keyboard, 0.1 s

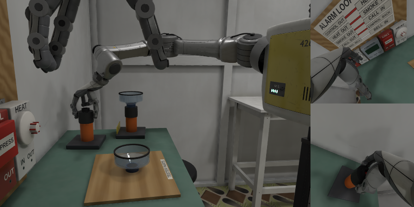R -280 222 875, 1 100 2, -98 1 19, 59, tips 13 14 134, 26 89 136, 7 89 135, -11 44 69. L -54 -1 260, 0 100 0, 98 0 22, 104, tips 9 10 133, 25 -112 135, 7 -113 135, -11 -113 131. Base. Camera 347, 0 19 98, 100 -1 0

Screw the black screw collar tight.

R> q6 x19 middle -1 2 0
